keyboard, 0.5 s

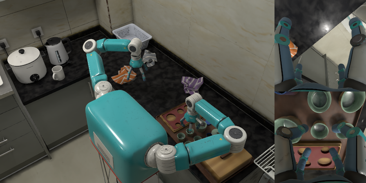R 232 1171 914, -1 100 0, -97 -1 25, 63, tips 0 -39 123, 38 0 123, 0 38 123, -38 0 123. L -69 1017 1233, 0 100 1, 59 1 -81, 126, tips 0 73 123, 73 0 123, 0 -73 123, -73 0 123. Base. Camera 1259, -5 69 72, 100 7 0

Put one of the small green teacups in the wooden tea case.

R> f33 w1
